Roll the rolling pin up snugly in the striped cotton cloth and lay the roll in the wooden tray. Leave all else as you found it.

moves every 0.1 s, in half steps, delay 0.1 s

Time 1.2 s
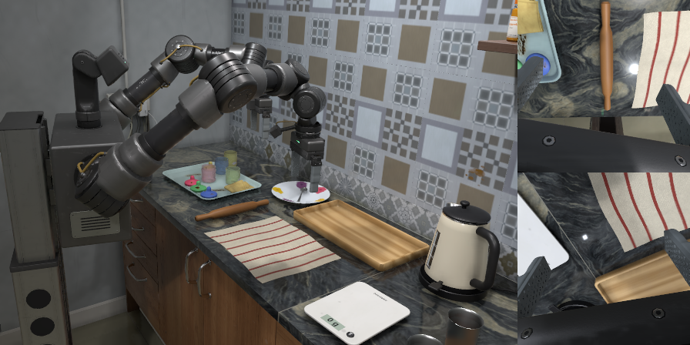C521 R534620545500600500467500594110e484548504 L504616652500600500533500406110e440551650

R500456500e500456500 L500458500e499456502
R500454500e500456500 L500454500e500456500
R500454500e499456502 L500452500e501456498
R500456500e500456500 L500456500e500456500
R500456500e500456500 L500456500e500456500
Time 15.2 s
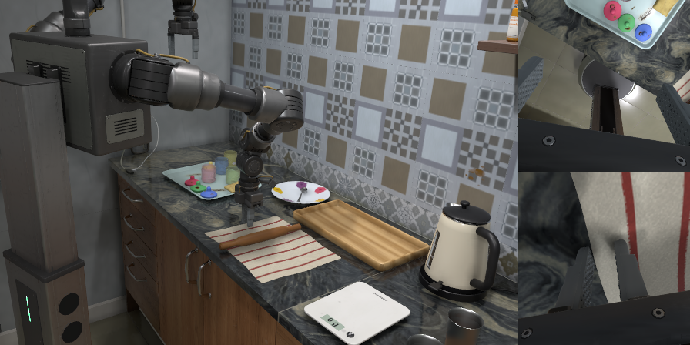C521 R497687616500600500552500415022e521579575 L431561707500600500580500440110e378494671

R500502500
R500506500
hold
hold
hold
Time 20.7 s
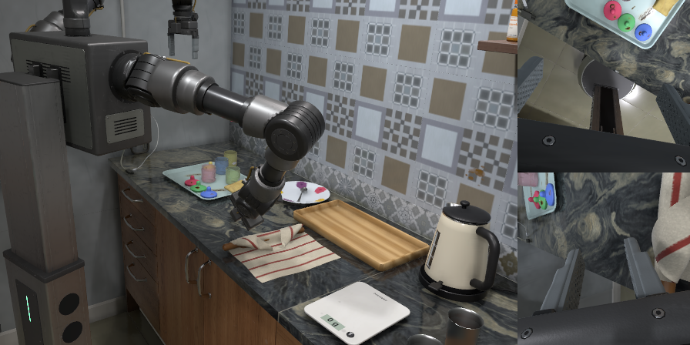C521 R490660576483554583552576461040e520571488 L431561707500600500580500440110e378494671

R424490488542506493500
R425498484536512487500
R431514479525520477500
R442526479513526468500e432616494
R461538479499530464500e418602479
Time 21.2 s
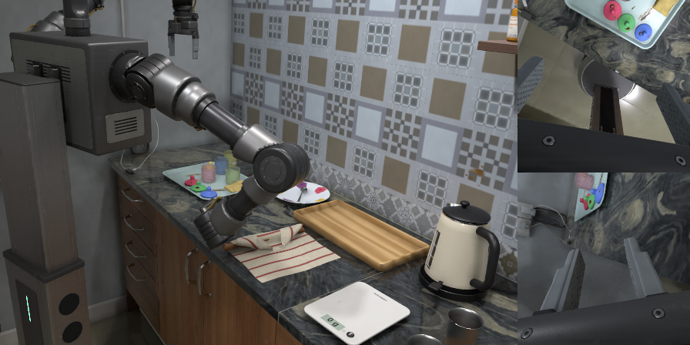C521 R472659573494526596558580482040e514594491 L431561707500600500580500440110e378494671

R479544480489534463500e415586472
R491544482484534465500e413572471
R499540485483532469500e411562470
R504536489483532469500e408558474
R505534491484532465500e397558479
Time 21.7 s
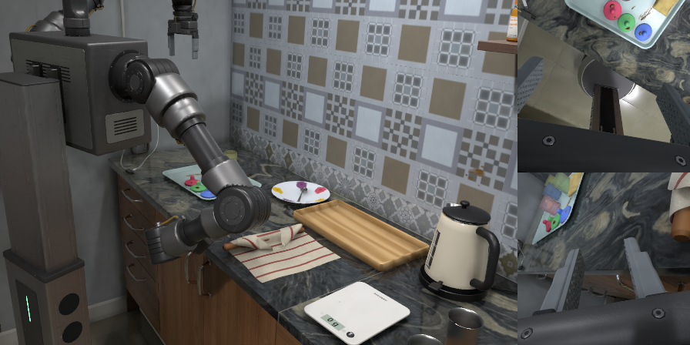C521 R467669568528529591572557459040e493615484 L431561707500600500580500440110e378494671

R507532492485534463500e382556480
R511530493486536460512e363554482
R515528492487540456500e347554492
R518524496488542454500e341550511
R520520498490538454500e351546531
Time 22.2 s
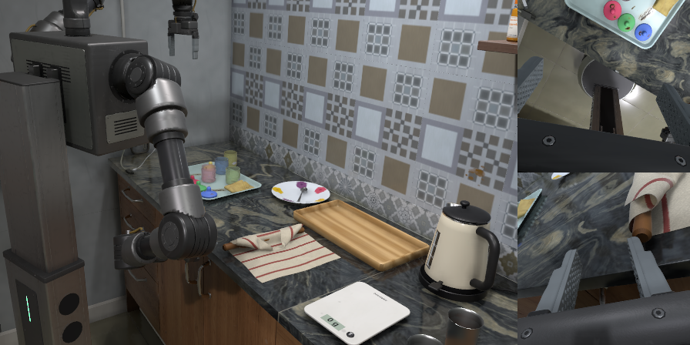C521 R470677566564524573569525432051e461629479 L431561707500600500580500440110e378494671

R519516500490534459500e372538544
R515510501493524470500e410526542
R508506501497516482500e445516532
R504502499499506491500e473508517
hold
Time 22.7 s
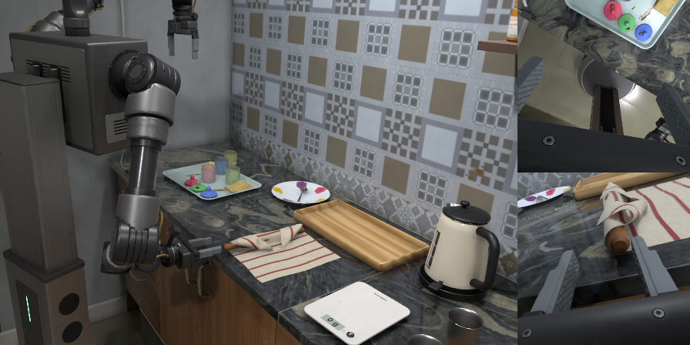C521 R474681565585505553553501415052e433637487 L431561707500600500580500440110e378494671

R500500500500500500500
hold
hold
R511502497501500498495e497498497
R525506494503500497500e493498496
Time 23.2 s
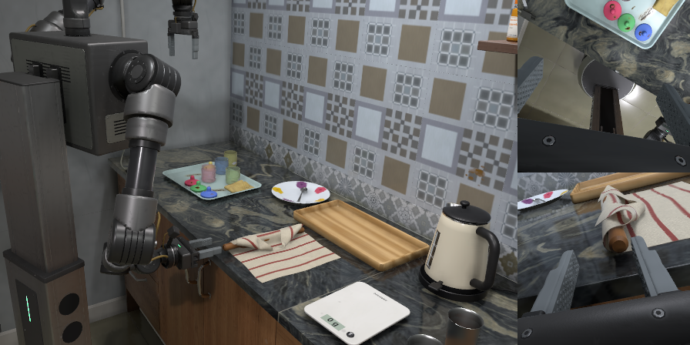C521 R474681565585503552552500415052e432638488 L431561707500600500580500440110e378494671

R533508496e492498497
R533506502501500498495e496500501
R531504508501500498500e496502505
R524504510501500498496e497504508
R514502509
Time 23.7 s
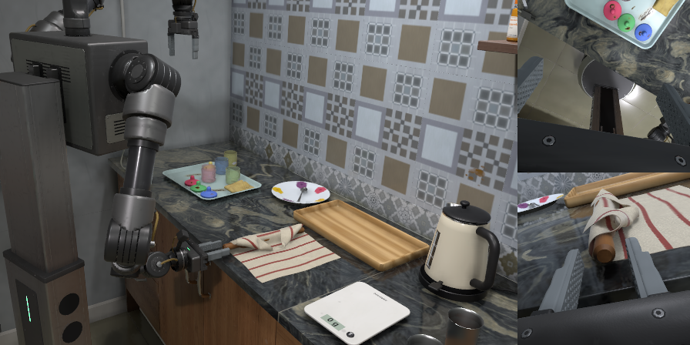C521 R482682565585500552552500415042e431638488 L431561707500600500580500440110e378494671

hold
hold
hold
R500500500500500500495
R500500500
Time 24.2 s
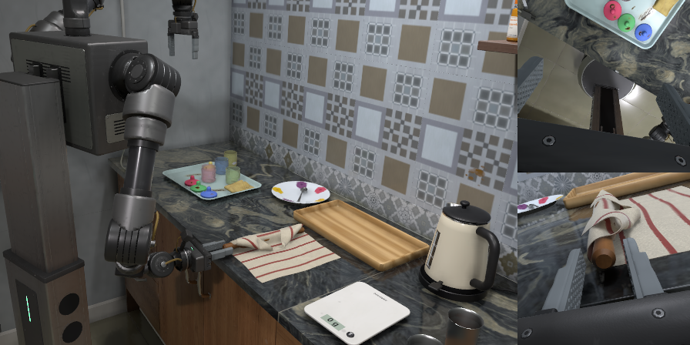C521 R483682567585500552552500415038e431638489 L431561707500600500580500440110e378494671

R500500500500500500495
hold
R500500500500500500495
hold
R500500500500500500495
